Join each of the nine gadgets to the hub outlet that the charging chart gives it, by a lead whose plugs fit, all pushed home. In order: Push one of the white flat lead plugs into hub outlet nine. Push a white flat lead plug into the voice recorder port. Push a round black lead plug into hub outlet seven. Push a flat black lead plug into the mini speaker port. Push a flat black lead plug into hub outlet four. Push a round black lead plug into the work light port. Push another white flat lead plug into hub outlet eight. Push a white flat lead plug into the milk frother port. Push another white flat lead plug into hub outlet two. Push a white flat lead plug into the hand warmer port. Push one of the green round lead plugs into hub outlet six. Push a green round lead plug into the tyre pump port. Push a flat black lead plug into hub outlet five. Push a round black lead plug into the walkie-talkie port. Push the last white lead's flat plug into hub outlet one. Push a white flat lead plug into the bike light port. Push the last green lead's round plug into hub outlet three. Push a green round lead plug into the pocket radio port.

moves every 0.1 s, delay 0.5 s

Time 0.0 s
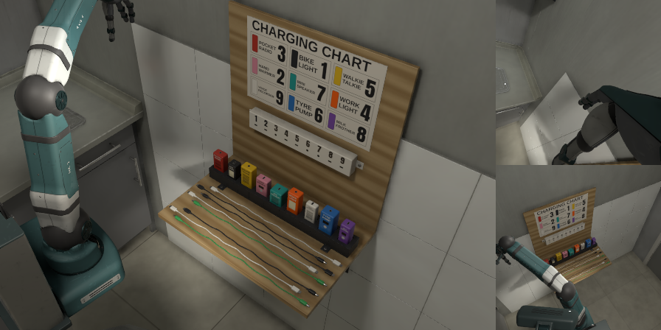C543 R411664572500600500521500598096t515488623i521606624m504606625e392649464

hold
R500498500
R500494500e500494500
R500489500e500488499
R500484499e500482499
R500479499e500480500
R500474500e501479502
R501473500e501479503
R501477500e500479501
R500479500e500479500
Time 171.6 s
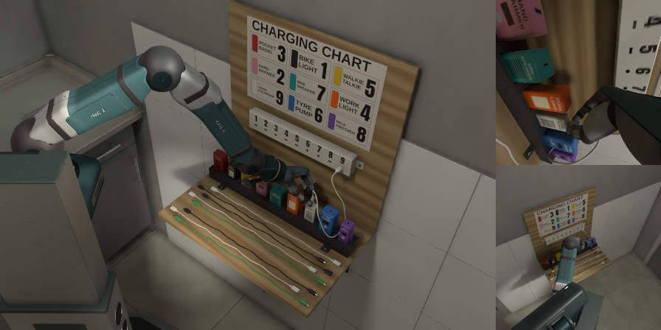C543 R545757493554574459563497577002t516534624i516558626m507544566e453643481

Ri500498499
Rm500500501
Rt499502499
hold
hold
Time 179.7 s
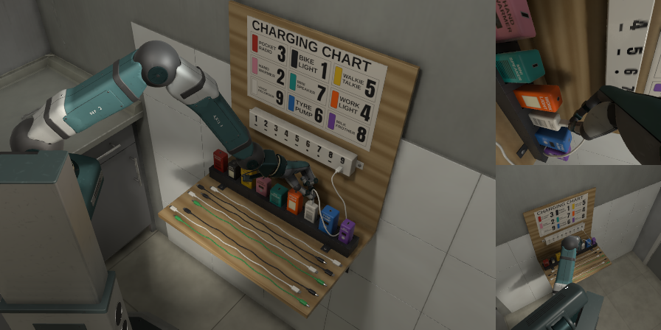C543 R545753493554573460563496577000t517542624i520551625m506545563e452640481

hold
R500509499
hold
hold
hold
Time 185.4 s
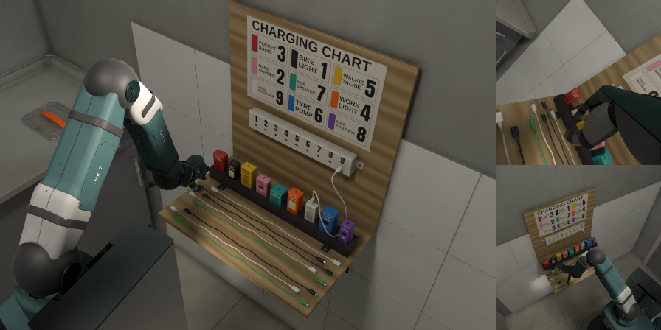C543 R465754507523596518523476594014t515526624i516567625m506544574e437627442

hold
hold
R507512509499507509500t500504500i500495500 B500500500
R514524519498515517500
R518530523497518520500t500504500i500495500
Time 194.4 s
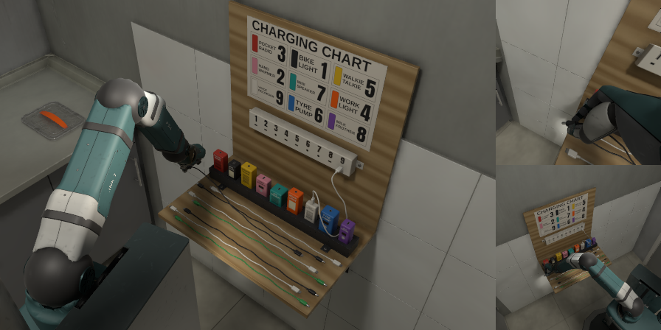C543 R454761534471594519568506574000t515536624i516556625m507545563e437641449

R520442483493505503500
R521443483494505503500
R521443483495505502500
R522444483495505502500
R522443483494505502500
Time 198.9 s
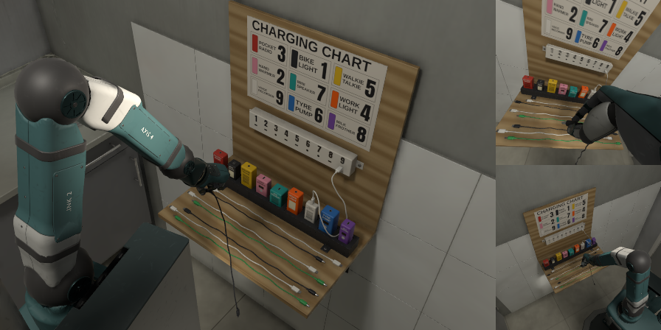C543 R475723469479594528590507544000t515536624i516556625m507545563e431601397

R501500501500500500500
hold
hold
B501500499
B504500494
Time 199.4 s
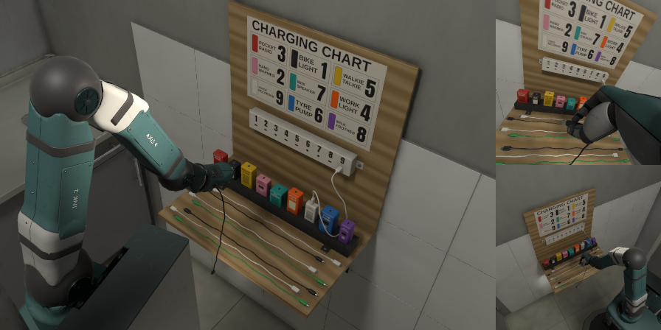C543 R478723472486591538590496543000t516536624i516556625m507545563e434602401

B510500486
R499500500 B517500478
B523499470
R499500500 B529499462
B534499456
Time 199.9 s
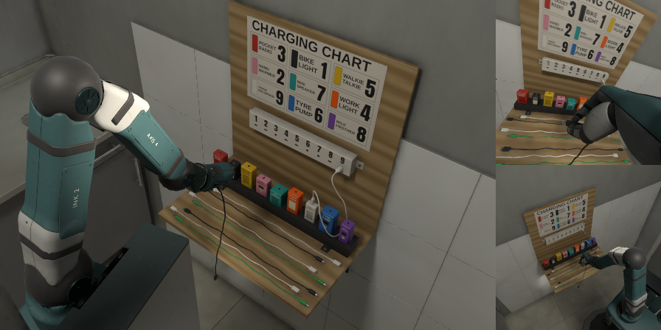C543 R478723473486591538590496543000t516536624i516556625m507545563e434602401

B539498449
R500500500 B544498442
B549497437
B553497432
B557496426
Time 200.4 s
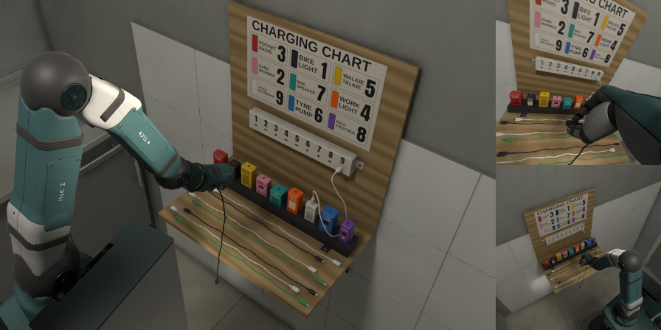C543 R479723472490591539594496535000t516536624i516556625m507545563e428602405

B559496423
B561495420
B563495419
R501500500 B564495418
B565495417
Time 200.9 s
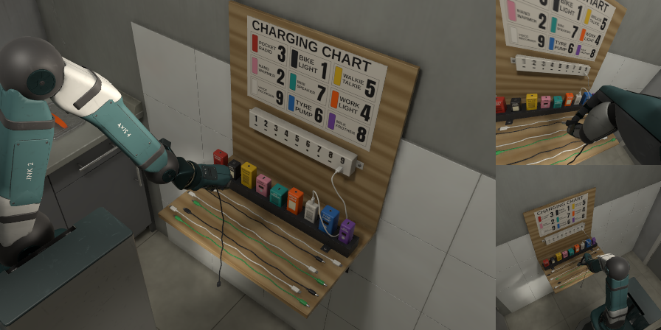C543 R479723472498591541599496513000t516536624i516556625m507545563e414602417

B565495416
B564495417
B563495418
B561495422
B558495425
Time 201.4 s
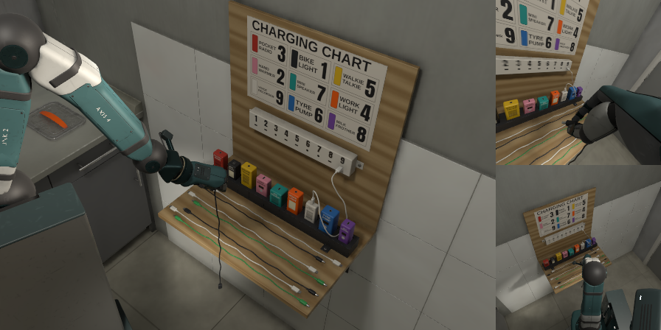C543 R479723471511591539599496484000t516536624i516556625m507545563e401602438

B555496429
B551496435
B548497440
B543497445
R500500500 B538497451
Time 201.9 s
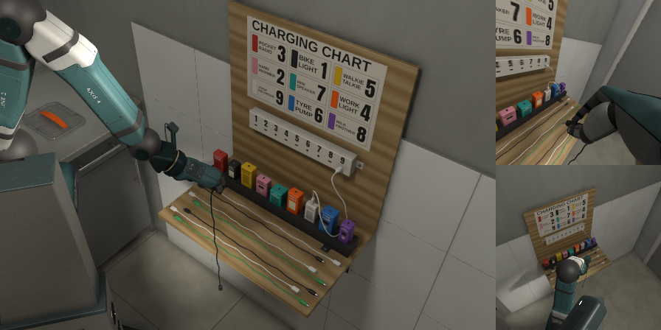C543 R479723470522591534589496454000t516536624i516556625m507545563e395602463

B533498458
B527498468
B521499475
B515499482
R500500500 B509499489
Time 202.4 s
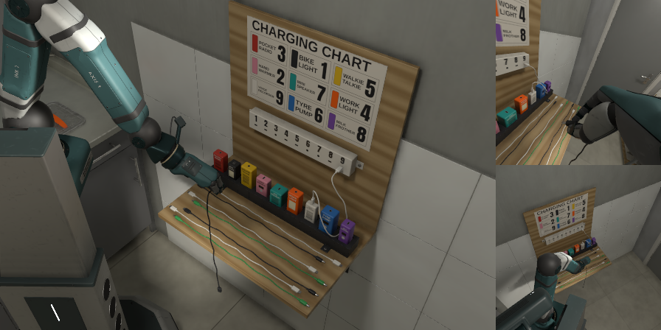C543 R479723470530591528575496434000t516536624i516556625m507545563e396602483

hold
hold
hold
hold
hold
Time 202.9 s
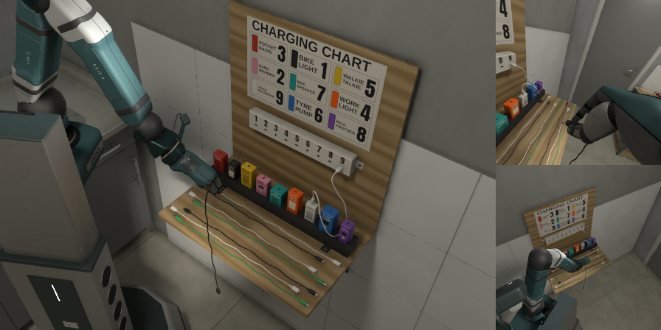C543 R479723470533591524567496426000t516536624i516556625m507545563e398602493

hold
hold
hold
hold
B500500500
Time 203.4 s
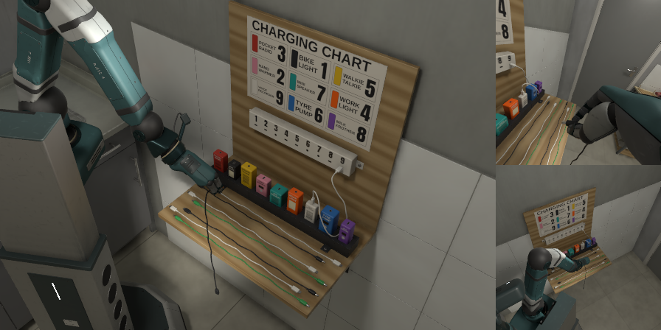C543 R479723471533591524566496425000t516536624i516556625m507545563e398602494

hold
R505501496498500495500
R511503491494500487500
R520507484489500478500
R528510478485501470500
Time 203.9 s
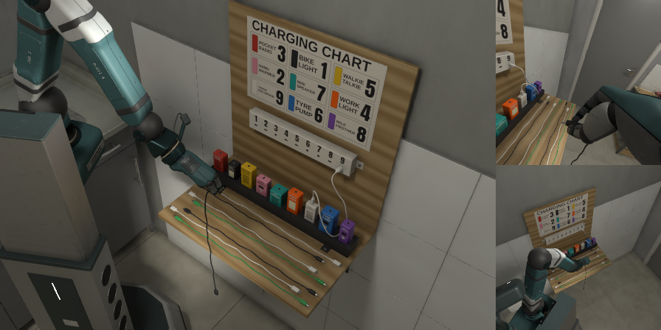C543 R479723470533591524566496425000t516536624i516556625m507545563e398602494

R535511479483501465500
R539512483483500464500
R538510499487497472500
R537507518492494483500
R535503531496491491500
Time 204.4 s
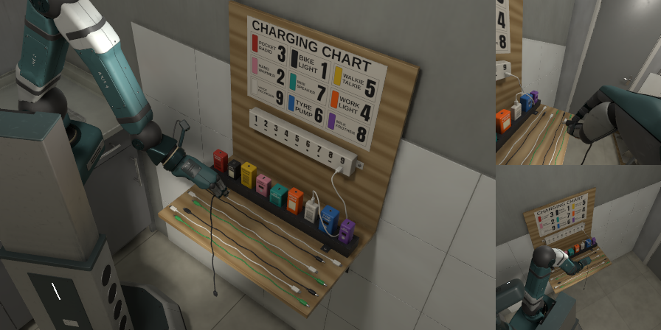C543 R485724466548586516564478426000t516536624i516556625m507545563e406606490

R533502537499491496500
R533501539500491499500
R533501540500491500500
R532500540500491500500
R531501540501492500500
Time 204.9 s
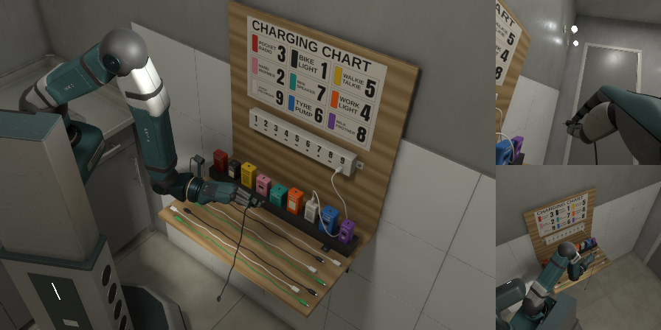C543 R506728462584554502544434439000t516536624i516556625m507545563e436633480

R531507538509492499500
R531514536520493498500
R528514532526495503500
R525508527526496512500
R518502520521498515500
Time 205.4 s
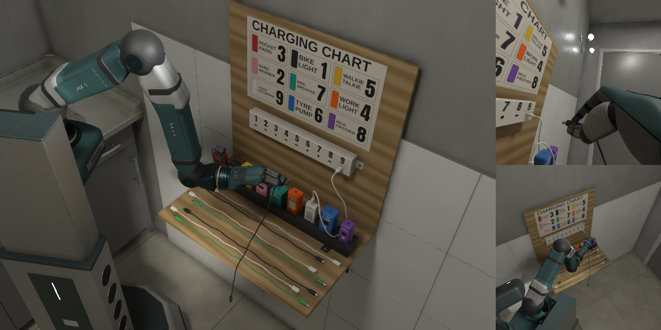C543 R523729483585551515551431448000t516536624i516556625m507545563e442638491

R512499514514500514500
R507499507508500510500
hold
hold
hold
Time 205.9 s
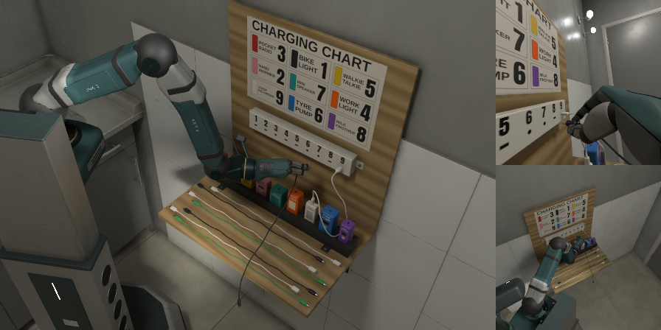C543 R539734501579546540560454434000t516536624i516556625m507545563e447643499

hold
hold
hold
hold
hold
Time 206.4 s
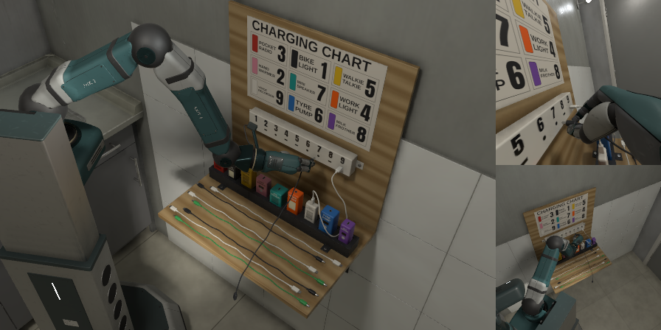C543 R542734505572550547565473429000t516536624i516556625m507545563e445639501

hold
hold
hold
hold
hold
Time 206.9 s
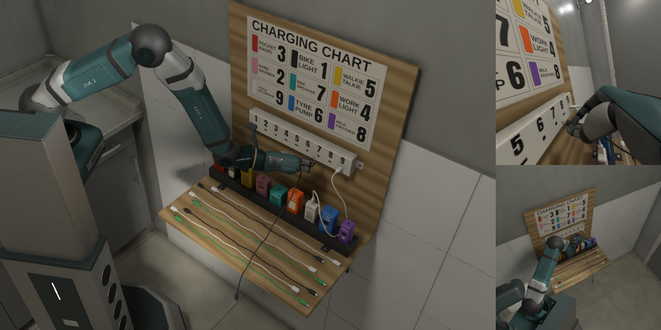C543 R542734505572550547565472429000t516536624i516556625m507545563e445639501

R501500501500500501500
R505500504502500508500
R509499508503499513500
R508499507502499510500
R504499504
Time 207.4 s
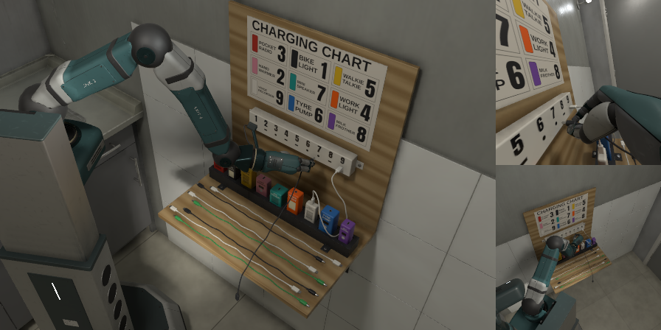C543 R542734505572550547565472429000t516536624i516556625m507545563e445639501

R502500502
R502500502
hold
hold
hold
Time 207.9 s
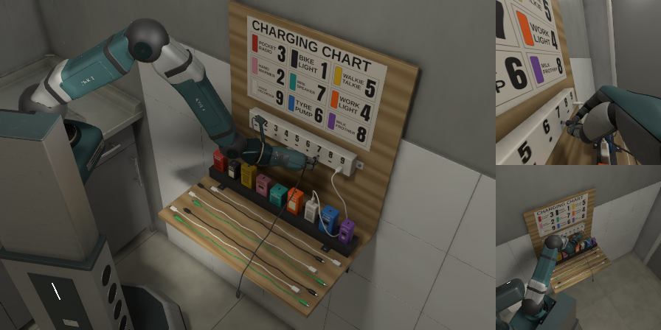C543 R545734508565557549569483429000t516536624i516556625m507545563e443637502

hold
R501499502t502514496i502486495
R501499503t502515495
R501499503500500500500
R502499503i503485494
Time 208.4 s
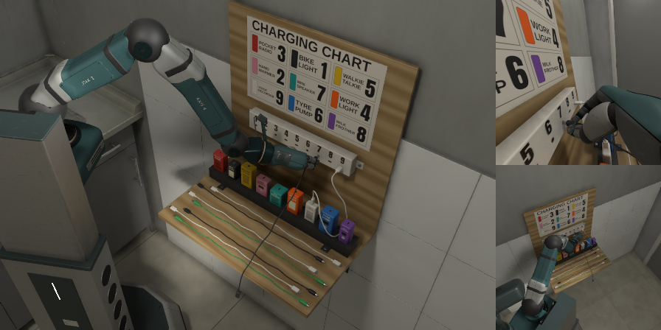C543 R545734508565558550569484429000t515536624i516556625m507545563e443637502

hold
R501500503500500500500
hold
hold
hold
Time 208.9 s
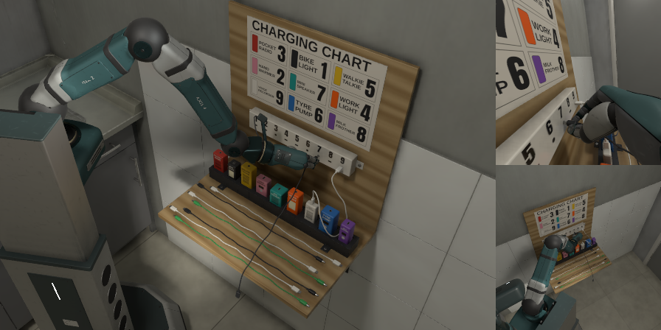C543 R545734509564558550569484430000t515537624i516556625m507545563e443636502

R502500503t504521492i503477490m500500501
R503501503t505526488i505473486
R504501504t505527488i505472486
R503500505500499500500i505472485
Rm500500499
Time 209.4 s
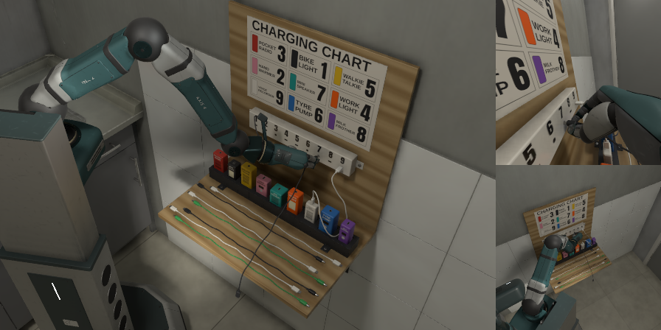C543 R545734509564558550569484430000t515537624i517556625m507545563e443636502

hold
hold
R503500505t507533483i507467481
R504500506t507534482i508466480
R504500506i508465479
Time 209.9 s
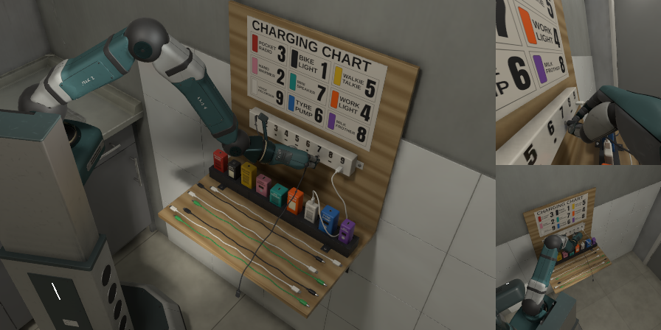C543 R546734509564558550569484430000t514538624i516556625m507545563e443637503

R504500507
hold
R504500506
hold
hold
R504501507
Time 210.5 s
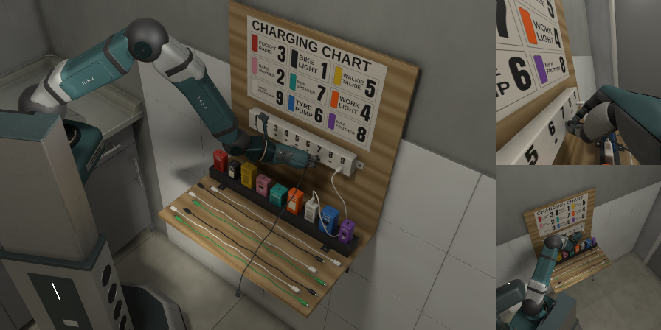C543 R546733509564558550569484430000t514538623i516556625m507545562e443637503

R504501508
R505500508500499500500
R504500507
R503500507
R503500507500499499500
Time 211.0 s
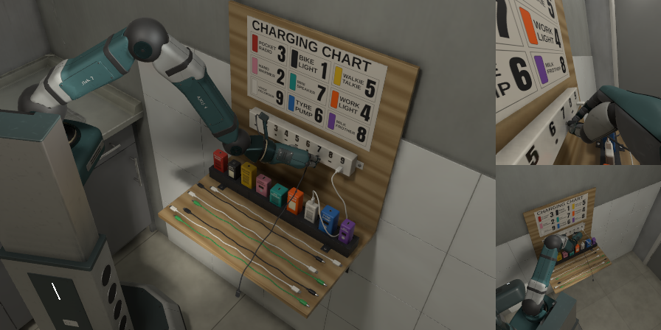C543 R546733510564558551570485430000t513538623i516556625m507545562e443637503

Rt510533483
hold
hold
R502500506t505517493i503481492
R502501505t499500500i500499500
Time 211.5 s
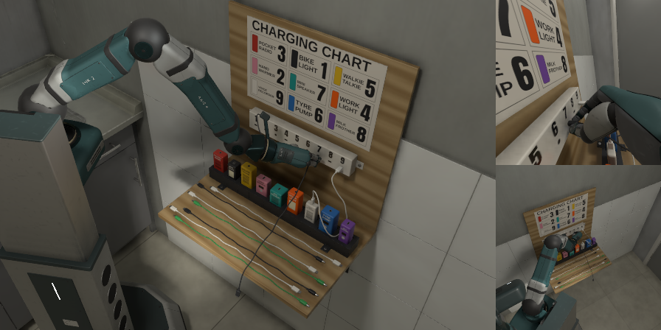C543 R547733510563558551570485430000t513539623i516556625m507545562e443637503

R501501503500500500500t500498500i500502500
R500501500t501495500i500503499
R498501497t502489500i500508499m500500502
R497500497t502489501i500509499m500497504
R496498496500501500500t502493501i500506500m500500505
R495496495m500499507
R492493493499501500500i500499501m500500506
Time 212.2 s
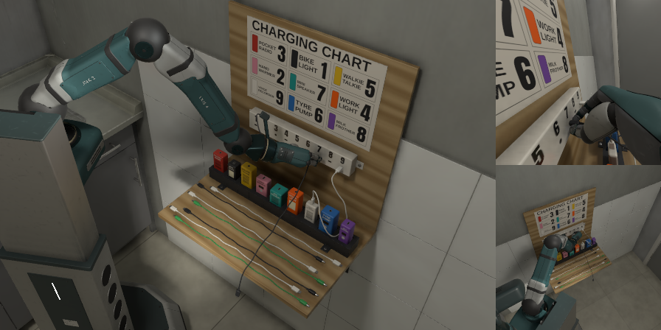C543 R547733511564558551570485430000t512538623i515560626m507545562e444637503

R488491492498501500500m500500502
R481492490495500501500m500500502
R474497487491499502500m500500502
R465508486484496505500
R458518486478493507500m499500502
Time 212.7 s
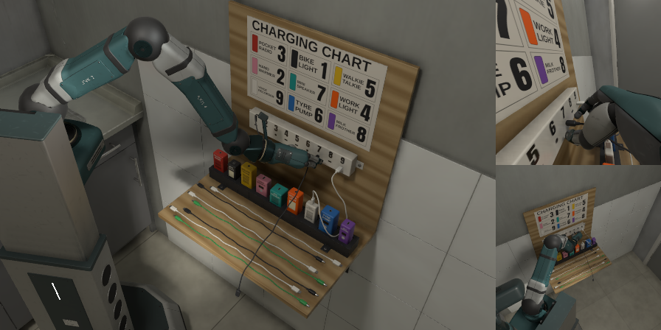C543 R546733509564558550569485429015t515527624i516568625m507544568e443636503

R454524487475491508500
R454527488475490509500
R454528488475489510500
R454529487475489510500
R454529487476488510500
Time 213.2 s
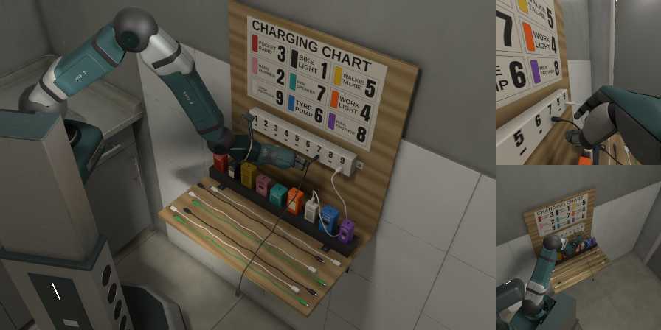C543 R533732503561567543571477434014t515527624i516567626m507543573e437629500

R454529488477488511500
R454529488477487511500
R455528488478487510500
R463523489482489509500
R473517492487492507500
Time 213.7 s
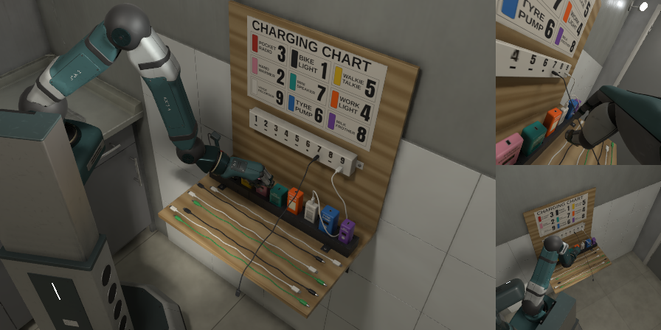C543 R508747495543589516586465462014t515527624i516567626m506543574e435626497

R486509496493496504500
hold
R500500499500500500500
hold
hold
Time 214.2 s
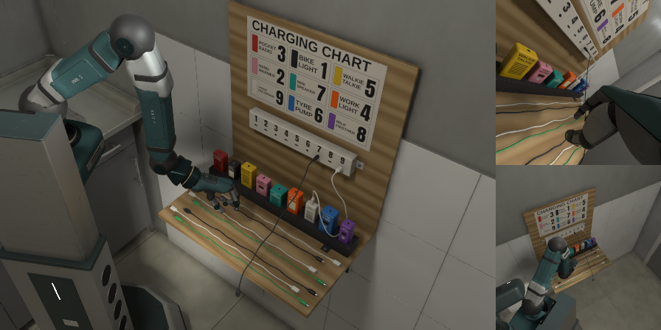C543 R484761487526596486596473496014t515527624i516567626m506543574e438630493

hold
B498500503
B493500508
R500500500 B488500514
B483500519
B479500525
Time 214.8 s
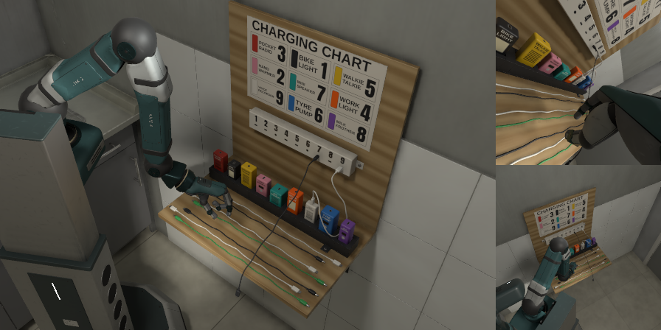C543 R480764486524595481597476501014t515527624i516567626m506543574e438631492

B474499531
R500500500 B470499536
B465499540
B461498545
B456498551
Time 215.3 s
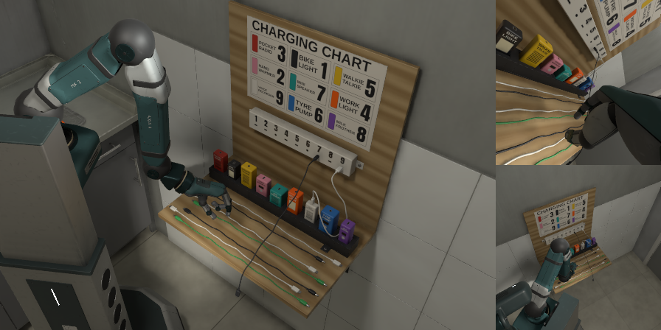C543 R480764486525595483597476505014t515527624i516567626m506543574e438631490

R500500500 B453498554
B449497559
R500500501 B445497565
B443496567
B440496571
